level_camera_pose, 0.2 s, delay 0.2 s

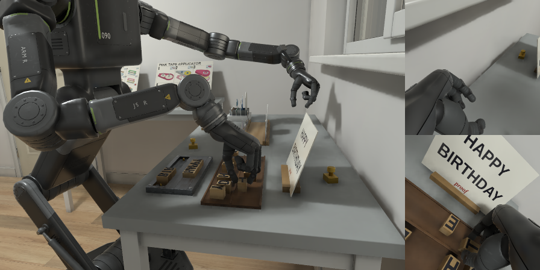R 81 262 612, 0 100 0, 98 0 -18, 8, tips 15 30 125, 15 63 125, 6 43 74, -10 40 66, -21 39 60. L 336 161 1003, -35 86 -37, -72 0 69, 19, tips 15 -23 124, 15 -70 125, 6 -44 75, -10 -40 66, -21 -39 60. Base. Camera 292, -1 25 97, 100 4 0
R520565403500600500598500482008t500500500i500500500m500500500r500500500l500500500 L584540501465586463428500569019t500500500i500500500m500500500r500500500l500500500 B500500500

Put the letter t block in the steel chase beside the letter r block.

R520565403500600500598500482000t501513496i502487496m500500497r500500497l501500497 L584540501465586463427500569019t500500501m499500499l501500499
